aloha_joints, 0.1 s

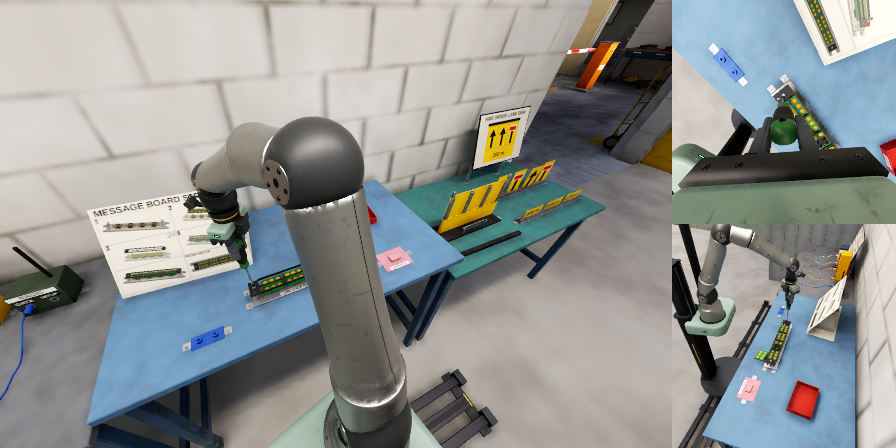R joints 9 18 18 102 -6 60 145, 521 49 227, 1 0 -100, 72 -69 0, 31. Torso joints 554. Base. Camera 1 100 713, 61 -44 -66, -59 -81 0
[0.160, 0.315, 0.318, 1.785, -0.109, 1.049, 2.534, 0.28, 0.554, 0.000, 0.000, 0.000]

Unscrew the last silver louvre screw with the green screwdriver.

[0.163, 0.321, 0.322, 1.790, -0.113, 1.040, 2.502, 0.20, 0.554, 0.000, 0.000, 0.000]
